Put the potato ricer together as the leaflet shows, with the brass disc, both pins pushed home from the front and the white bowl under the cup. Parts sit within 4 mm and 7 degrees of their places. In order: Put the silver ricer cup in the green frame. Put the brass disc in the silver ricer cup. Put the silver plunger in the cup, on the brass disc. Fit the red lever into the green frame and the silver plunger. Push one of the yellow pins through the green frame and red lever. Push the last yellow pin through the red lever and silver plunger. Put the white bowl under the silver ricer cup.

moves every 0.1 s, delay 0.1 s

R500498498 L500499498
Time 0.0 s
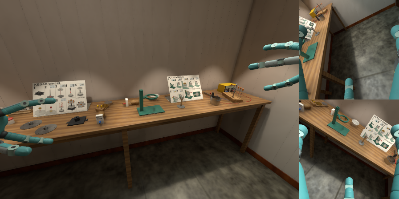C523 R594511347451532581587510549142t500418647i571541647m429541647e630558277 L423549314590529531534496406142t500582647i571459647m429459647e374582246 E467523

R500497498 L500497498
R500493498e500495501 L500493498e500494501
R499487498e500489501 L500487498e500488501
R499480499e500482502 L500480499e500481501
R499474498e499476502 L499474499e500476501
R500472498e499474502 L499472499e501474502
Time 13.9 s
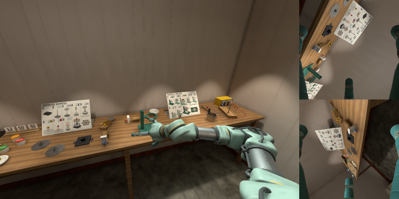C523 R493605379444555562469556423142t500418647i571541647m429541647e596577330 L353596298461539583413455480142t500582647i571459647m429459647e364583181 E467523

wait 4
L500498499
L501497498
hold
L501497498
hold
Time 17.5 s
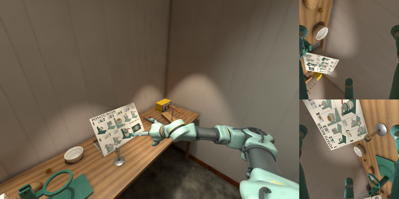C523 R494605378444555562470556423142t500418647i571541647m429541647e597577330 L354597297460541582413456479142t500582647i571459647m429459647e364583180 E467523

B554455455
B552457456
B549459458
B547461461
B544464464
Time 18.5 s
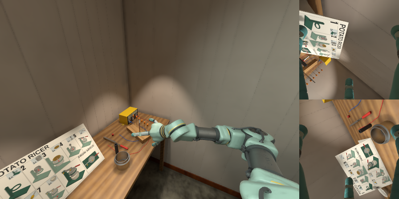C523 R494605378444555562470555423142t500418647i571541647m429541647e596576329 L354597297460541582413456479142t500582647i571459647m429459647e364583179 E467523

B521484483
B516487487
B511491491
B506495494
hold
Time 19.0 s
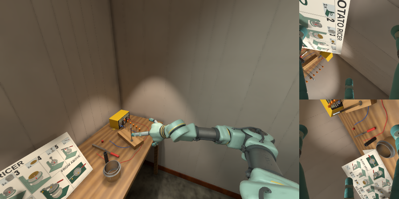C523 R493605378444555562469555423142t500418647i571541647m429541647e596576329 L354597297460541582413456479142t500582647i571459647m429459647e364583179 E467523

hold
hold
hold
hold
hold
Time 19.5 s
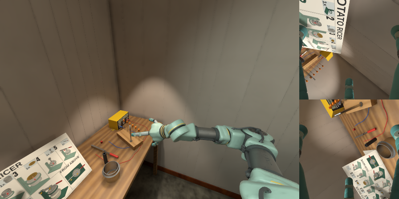C523 R493605379444555562469556423142t500418647i571541647m429541647e596577331 L353597297460541582413456479142t500582647i571459647m429459647e364583181 E467523

hold
hold
hold
hold
hold
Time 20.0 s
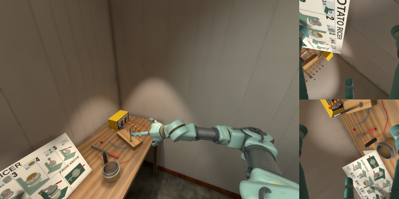C523 R493605379444555562469556423142t500418647i571541647m429541647e596577330 L353597297460541582413456479142t500582647i571459647m429459647e363583180 E467523

hold
hold
E512505
E537515
E570529
E604543
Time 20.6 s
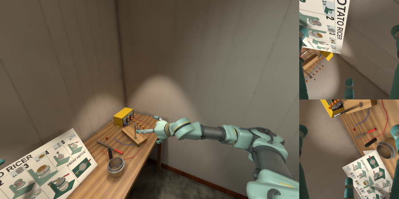C525 R505604379449555566464556425142t500418647i571541647m429541647e604576323 L359596308466541585411456486142t500582647i571459647m429459647e360582191 E471524

E630554
E645560
E646560
E635556
E612546
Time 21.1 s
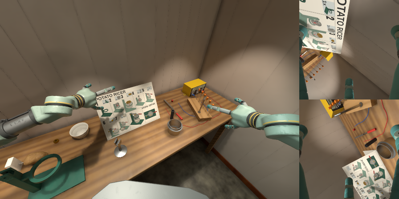C543 R607597335507555583422556470142t500418647i571541647m429541647e641569227 L453589383534541585426456550142t500582647i571459647m429459647e373575297 E514542

E579532
hold
hold
hold
hold
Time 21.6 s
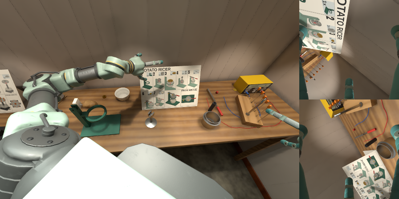C549 R632595303529555578417556492142t500418647i571541647m429541647e635567190 L496587391555541573442456569142t500582647i571459647m429459647e396573329 E530549

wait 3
R495499504498499500500t500505500i496498500m504498500 Lt500492500i493504500m507504500
R489500511494498501500 Lt500488500i489506500m511506500
R481503523489496502500t500504500i496498500m504498500 Lt500489500i490506500m510506500
R473506533484494504500t500502501i497498501m503498501 Lt500492500i491505500m509505500
R467511541480493504500t500512503i484491504m516491504 Lt500494500i490506500m510506500
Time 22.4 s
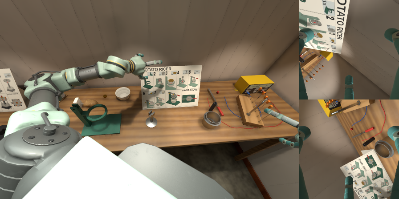C549 R630595306528559576417554488138t500423647i566539647m434539647e636568195 L496587391555541573442456569125t500571647i561465647m439465647e397573330 E530549

R464516544478492504500t500502501i497498501m503498501 Lt500495500i490506500m510506500
R463521545477491504500t500511502i484491502m516491502 Lt500494500i491505500m509505500
R464525544477491504500t500495498i507504497m493504497 Lt500493500i496502500m504502500
R465530542477491504500t500504500i496497500m504497500 Lt500492500i496502500m504502500
R468534540477491504500t500493497i511506497m489506497 Lt500492500
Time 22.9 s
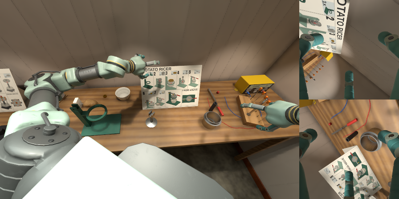C549 R616603322516580557417542464113t500432649i554532650m446532650e634569225 L496587391555541573442456569099t500561647i548472647m452472647e397573329 E530549

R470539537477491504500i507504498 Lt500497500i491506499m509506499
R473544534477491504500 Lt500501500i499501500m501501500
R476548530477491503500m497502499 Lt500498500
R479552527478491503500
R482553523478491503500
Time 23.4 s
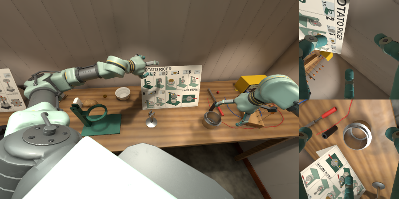C549 R603622338505596526421520441133t500425646i564537647m435537647e619571258 L496587391555541573442456569088t500554647i545474647m455474647e397572329 E530549

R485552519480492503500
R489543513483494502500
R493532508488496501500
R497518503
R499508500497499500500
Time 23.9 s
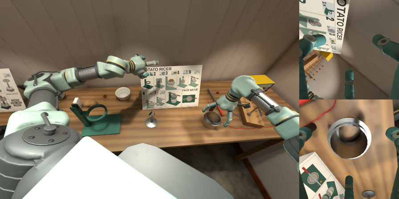C549 R598640344500600502427502432134t500425646i564537647m435537647e605576272 L496587390555541573442456569088t500552647i545474647m455474647e397572328 E530549

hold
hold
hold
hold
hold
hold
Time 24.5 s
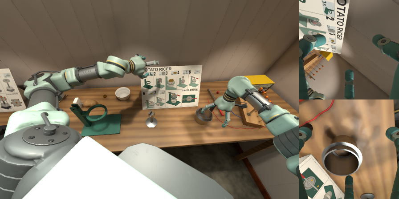C549 R597643345500600500428500431134t500425646i564537647m435537647e602577274 L496587390555541573442456569088t500552647i545474647m455474647e397572329 E530549

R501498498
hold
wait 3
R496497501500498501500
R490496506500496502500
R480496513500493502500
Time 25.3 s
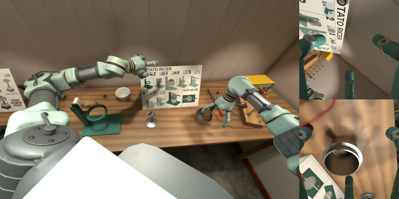C549 R598642345500600500428500431134t500425646i564537647m435537647e602576274 L496587390555541573442456569088t500552647i545474647m455474647e397572329 E530549

R473497518500490501500
R473499517501490499500
R478500513501492498500
R487500507
R494500502
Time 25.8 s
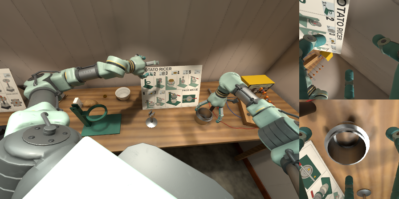C549 R589642352499600500436499423134t500425646i564537647m435537647e593576281 L496587390555541573442456569088t500552647i545474647m455474647e397572328 E530549

R498499499
hold
hold
hold
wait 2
R500498497
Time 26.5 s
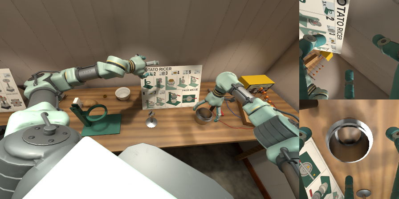C549 R587642353500600500437500422134t500425646i564537647m435537647e591576282 L497587390555541573442456569088t500552647i545474647m455474647e397572329 E530549

R500498496
hold
hold
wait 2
R499501498t500507501i496498500m504498500
R499505498
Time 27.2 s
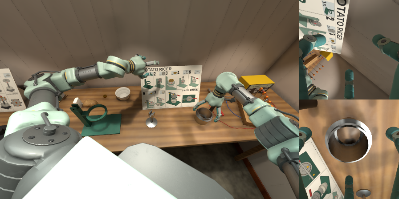C549 R587642352500600500437500422134t500425646i564537647m435537647e591576282 L497587390555541573442456569088t500552647i545474647m455474647e397573329 E530549

R499510498t500506500i496498500m504498500
R499514498t500502500i496498500m504498500
R499516498m504498500
R499515498t500501500i496498500m504498500
R500510498500499500500t500502500i496498500m504498500
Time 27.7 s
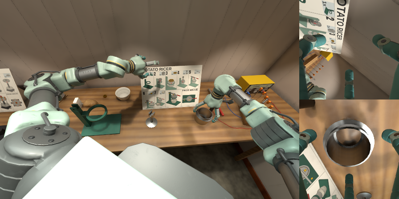C549 R587648352500600500437500422119t500432647i558534647m442534647e589579282 L496587390555541573442456569088t500552647i545474647m455474647e397573329 E530549

R500506498t500503500i496498500m504498500
Rt500503500i496498500m504498500
Rt500503500i496498500m504497500
Rt500503500i496498500m504497500
Rt500503500i496497500m504497500
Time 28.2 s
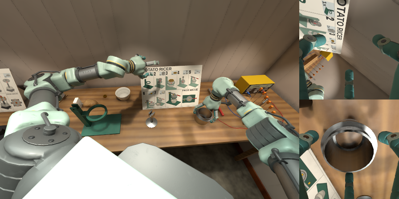C549 R587650353500600500438500422107t500437647i552530647m448530647e587580283 L497587390555541573442456569088t500552647i545474647m455474647e397573329 E530549

Rt500504500i496497500m504498500
Rt500504500i496497500m504498500
Rt500504500i496498500m504498500
Rt500504500i496498500m504498500
Rt500504500i496498500m504497500
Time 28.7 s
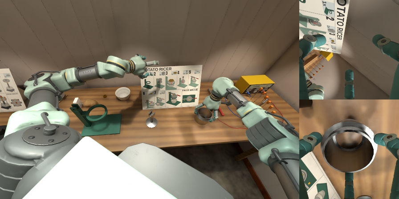C549 R587650353500600500438500421095t500442647i547527647m453527647e587580282 L497587390555541573442456569088t500552647i545474647m455474647e397573329 E530549

Rt500504500i496498500m504497500
Rt500503500i496497500m504497500
Rt500503500i501500500m500501500
Rt500504500i501500500m500501500
Rt500503500i494497500m505497500
Rt500511499i482490497m517490497
Rt500520497i471484493m528483493
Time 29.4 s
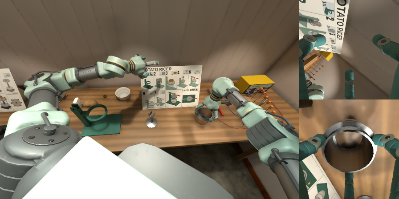C549 R587650353500600500438500422086t500448647i544525647m456525647e588580282 L497587390555541573442456569088t500552647i545474647m455474647e397573329 E530549

R500494497t500523496i470483491m530483491
R499489496
R497477492
R494465488i471484492
R490452482
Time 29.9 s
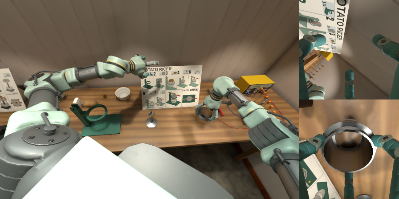C549 R586648352500600500438500422083t500449647i542524647m458524646e589579282 L497587390555541573442456569088t500552647i545474647m455474647e397572328 E530549

R488444477e530475489
R486439473e530470488
R485438471e527464490
R484437470
R484438471
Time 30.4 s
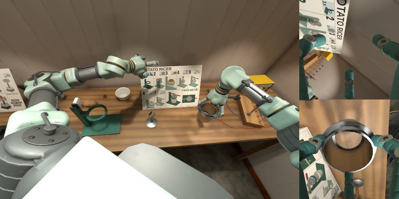C549 R582627344500600500438501422083t500449647i542524647m458524646e602570276 L496587390555541573442456569088t500552647i545474647m455474647e397572328 E530549

R485439472
R486443474
R489452478
R492464483
R495478489
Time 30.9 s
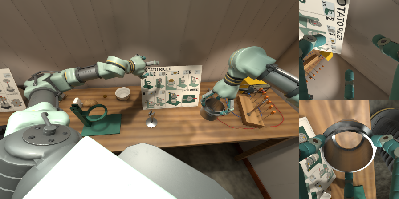C549 R576605334500600500438501421083t500449647i542524647m458524646e610553272 L496587391555541573442456569088t500552647i545474647m455474647e397573329 E530549

hold
hold
hold
hold
hold
hold
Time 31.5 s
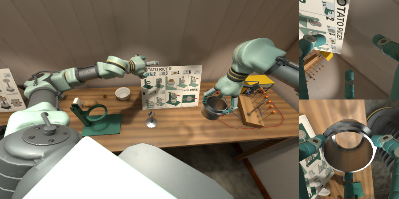C549 R574599332500600500438500422083t500449647i542524647m458524646e611549271 L496587390555541573442456569088t500552647i545474647m455474647e397573329 E530549

B499504502
B496512506
Ri471485492 B493521511
B490530516
B488538520
B485545523
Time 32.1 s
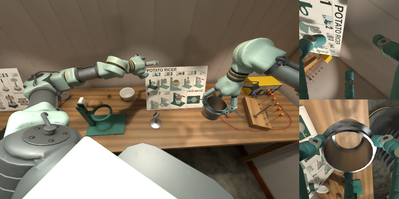C549 R573600332499600500438500422083t500449647i542524647m457524646e608549272 L495586390555541573442456569088t500552647i545474647m455474647e394572329 E530549

R497498500 B483550526
B482554529
B481558531
B479561533
B478562533
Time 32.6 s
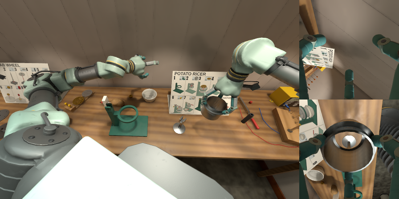C549 R574600332500600500438500422083t500449647i542524647m457524646e610549271 L496587390555541573442456569088t500552647i545474647m455474647e396572328 E530549

B479561533
B480560532
B480557531
B482553528
B484548526
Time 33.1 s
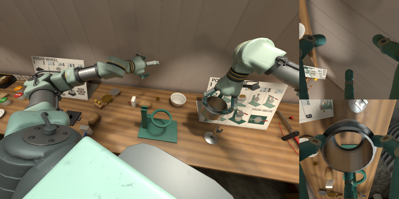C549 R575599331500600500438500421083t500449647i542524647m457524646e611549271 L497587390556541573442456569088t500552647i545474647m455474647e397572328 E530549

B486542522
B488535518
B491527514
B494518510
B497509505
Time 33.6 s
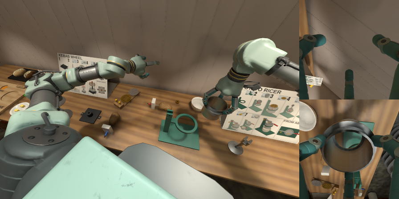C549 R575599331500600500438500422083t500449647i542524647m457524646e613549271 L497587390556541573442456569088t500552647i545474647m455474647e399573329 E530549

hold
hold
hold
hold
hold
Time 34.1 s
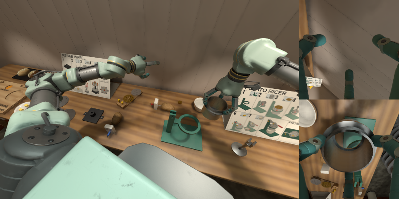C549 R575600332500600500438500422083t500449647i542524647m457524646e610549271 L497587390555541573442456569088t500552647i545474647m455474647e396573329 E530549

hold
hold
hold
hold
hold
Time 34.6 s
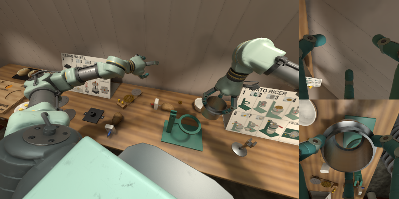C549 R575600332500600500438500421083t500449647i542524647m457524646e611549271 L497587391555541573442456569088t500552647i545474647m455474647e397573329 E530549

hold
hold
R498498498
R493499496502498500500
R486502493504496500500
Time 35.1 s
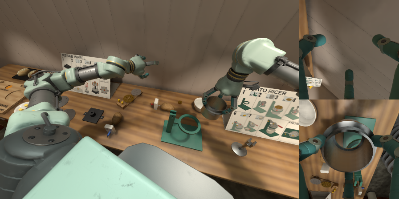C549 R574600332500600500438500422083t500449647i542524647m457524646e611549271 L496587391555541573442456569088t500552647i545474647m455474647e397573329 E530549

R472508488506492501500
R459514484506488501500
R449520481503485500500
R447523482499485499500
R455521485496487499500
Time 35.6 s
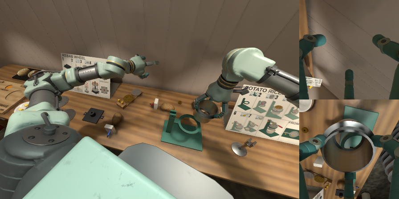C549 R560605327499600506450505414083t500449647i542524647m457524646e608554274 L496587391555541573442456569088t500552647i545474647m455474647e396573329 E530549

R467515489495491499500
R482509492496495500500
R492503495
R499500497499499500500i470485491
hold
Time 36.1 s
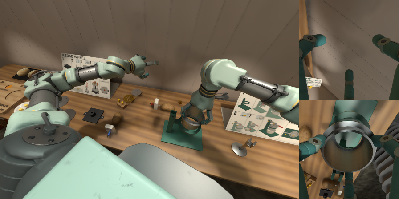C549 R550610324500600501459501409083t500449647i542524647m457524646e604556277 L497587390555541573442456569088t500552647i545474647m455474647e397573328 E530549

hold
hold
hold
hold
hold
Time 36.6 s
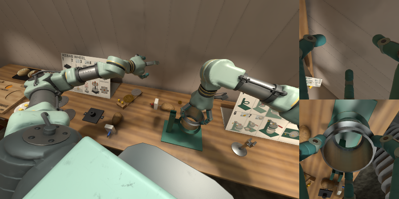C549 R550610324500600500459500409083t500449647i541524647m457524646e603556278 L497587391555541573442456569088t500552647i545474647m455474647e397573329 E530549

hold
R501499499
R501500499
R501501499
R500503498
R500506498
R501509498
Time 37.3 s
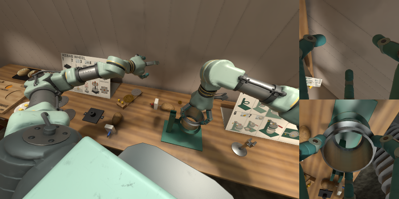C549 R550611324500600500459500409083t500449647i541524647m457524646e603557278 L497587390555541573442456569088t500552647i545474647m455474647e397573329 E530549

R501515498
R501520498
R500526498
R500528498
R500527498e496528497
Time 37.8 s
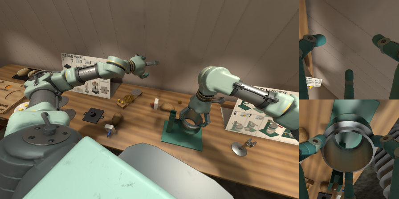C549 R550619324500600500459500409083t500449647i541524647m457524646e603564277 L497587391555541573442456569088t500552647i545474647m455474647e397573329 E530549

R500523498
R500516498
R500510498m530484492
hold
hold
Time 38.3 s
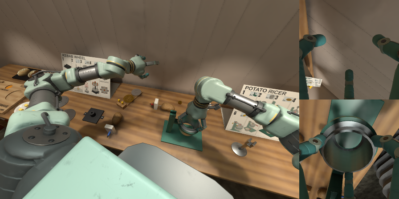C549 R550628324500600500459500409083t500449647i541524646m457524646e602571276 L497587390555541573442456569088t500552647i545474647m455474647e397573329 E530549

hold
hold
R501500499t500511499i485492498m516492498 L500500499500500503500
R501499499t500499500i500500501m500500501 L498502499501500506500
Rt500498500i501501500m499501500 L496506499501500512500
R501498498t500497500i502501500m498501500 L494509499502500517500
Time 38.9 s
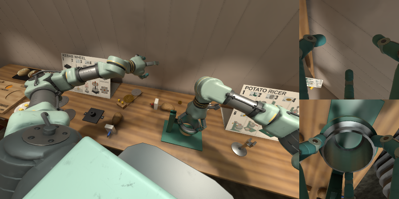C549 R550628324500600500459500409084t500448647i542525647m457524647e602571276 L496587391554542573443454569088t500552647i545474647m455474647e397573329 E530549

R501495498t500497500i503501500m497501500 L492512499502500522500
R502489497501501500500t500495500i506503500m495503500 L491513500502500524500
R508478494502503500500t500497500 L490515500501500525500
R515469490505505500500 L489516500501499526500
R527460483508509499500m499501500 L489517500501499526500
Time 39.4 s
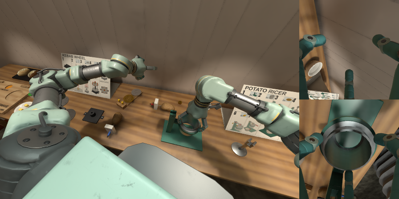C549 R551625323500600501458501409097t500443647i548528647m451527647e603569276 L493593391541554574458439567088t500552647i545474647m455474647e401572332 E530549

R537455478511513499500 L488518500500498526500
R544452473513516499500 L488519500499498526500
R547452471514517499500 L488519501499498525500
R547451469514517499500e539471451 L488521501498497525500
R547451469514518499500 L486523501497497525500
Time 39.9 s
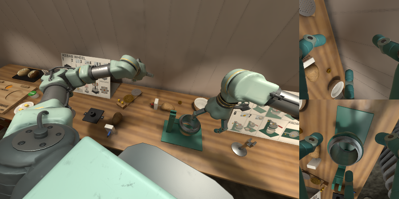C549 R565608316503599515443514419098t500443647i549528647m450528647e618556263 L487601392518565574481428567088t500552647i545474647m455474647e408573336 E530549

R547452468514518499500 L484526502496496525500
R548453468514519499500 L483529502495495525500
R548454467514519499500 L481532503493495524500
R549454466514519499500 L480535503491494522500
R549456466514519499500 L477540503487494519500
